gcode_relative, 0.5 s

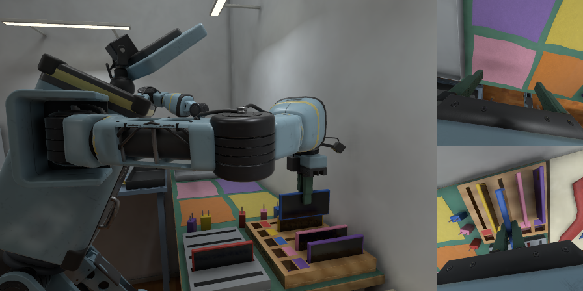R 580 -220 946, 0 0 -100, 1 -100 0, 10. L 387 373 983, 0 0 -100, 0 -100 0, 110. Base. Camera 242 -774 1176, 20 97 -13, 98 -20 -3

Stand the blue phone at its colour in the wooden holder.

T1 G91 G1 X20.4 Y8.0 Z-32.4 A0.0 B0.0 C0.0 S7.3
